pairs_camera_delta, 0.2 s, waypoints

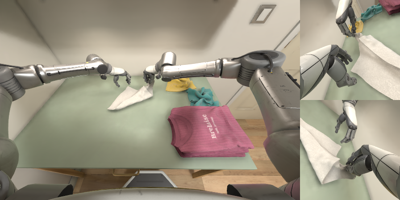R -2 -129 740, 1 54 84, -82 -48 32, 0, tips 19 50 133, 26 67 135, 6 62 136, -11 59 132. L -189 -116 754, 2 59 81, -87 41 -28, 56, tips 13 -14 133, 26 -87 136, 6 -86 136, -11 -84 132. Base. Head 0 49. Camera 1327, 0 -66 -76

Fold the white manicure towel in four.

R: position x=+0 y=+0 z=+0 thumb thumb_x=+4 thumb_y=+31 thumb_z=-17 index index_x=-3 index_y=-17 index_z=-6 middle middle_x=-1 middle_y=-11 middle_z=-5 ring ring_x=+0 ring_y=+0 ring_z=+0 | L: position x=+5 y=+4 z=+4 rotation rx=-1.1 ry=+2.1 rz=+1.5 grip=+1 thumb thumb_x=+0 thumb_y=+0 thumb_z=+1 index index_x=+0 index_y=-1 index_z=+0 middle middle_x=+0 middle_y=-2 middle_z=+0 ring ring_x=+0 ring_y=-3 ring_z=+0 | base forward=+0 left=+0 turn_left=+0.0 | head pan=-0.1 tilt=+0.0
